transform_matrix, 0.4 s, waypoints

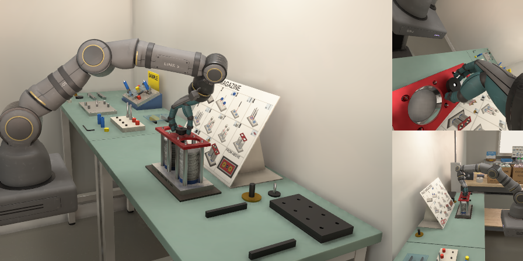R 482 -95 1011, 1 0 -100, -39 92 0, 41, tips 13 12 105, 20 66 105, 5 66 105. Base. Camera 8 -1090 1340, 44 85 -29, 89 -46 3
matrix: -0.922 -0.388 0.005 0.482 -0.388 0.922 -0.002 -0.095 -0.004 -0.004 -1.000 1.011; gripper: 0.041; thumb: 0.013 0.012 0.105; index: 0.020 0.066 0.105; middle: 0.005 0.066 0.105
base: 0.000 0.000 0.000

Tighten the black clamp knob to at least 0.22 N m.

matrix: -0.940 -0.342 0.006 0.483 -0.342 0.940 -0.002 -0.094 -0.004 -0.004 -1.000 1.011; gripper: 0.026; thumb: 0.013 0.017 0.104; index: 0.020 0.055 0.106; middle: 0.005 0.057 0.105
